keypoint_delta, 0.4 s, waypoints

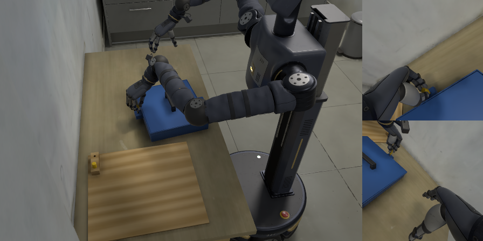R -80 877 1443, 0 100 0, -91 0 -42, 96, tips 15 -12 123, 21 102 125, 4 107 125, -13 107 121, -28 104 102. L -187 952 1102, 0 100 0, 95 0 32, 7, tips 16 -34 125, 21 -57 125, 3 -57 126, -12 -51 122, -28 -53 109. Base. Camera 1040, 0 69 73, 100 0 0

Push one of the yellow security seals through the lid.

R500500500t500500500i500504499m500501499r500500500l500499500 L499517500494499498508499503t499490497i499506498m501506497r500500500 B500500500
